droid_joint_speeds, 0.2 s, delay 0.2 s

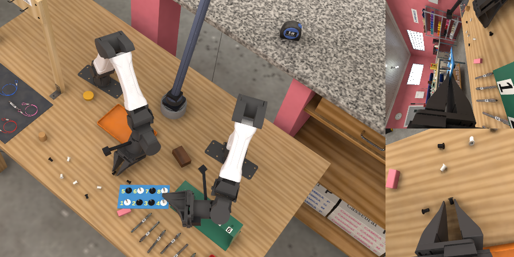R joints 62 23 112 33 117 -111, 348 -7 14, 49 -7 -87, -17 -99 -2, 21. L joints -17 0 140 -17 16 59, 380 216 154, 50 -85 -15, -8 12 -99, 3. Camera 929 503 1534, -49 -22 -84, -54 84 10

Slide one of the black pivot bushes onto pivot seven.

[0.00, 0.00, 0.00, 0.00, 0.00, 0.00, 0.82, 0.00, 0.00, 0.00, 0.00, 0.00, 0.00, 1.00]
